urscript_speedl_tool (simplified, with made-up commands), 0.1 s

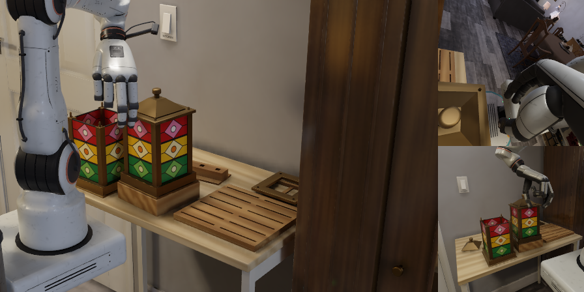R -231 573 1595, -3 100 -4, 22 -3 -98, 44, tips 21 34 177, 34 99 178, 9 100 178, -14 57 94, -31 55 85. Base. Camera 850, 1 38 93, 100 -1 0

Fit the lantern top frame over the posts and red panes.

speedl(in_tool([0.135, 0.200, -0.018, 0.06, 0.07, -0.86]), a=5)
rq_move(174)
set_thumb([0.000, 0.000, 0.000])
set_index([0.000, 0.000, 0.000])
set_middle([0.000, 0.000, 0.000])
set_ring([0.000, 0.000, 0.000])
set_little([0.000, 0.000, 0.000])
set_base([0.000, 0.000, 0.00])
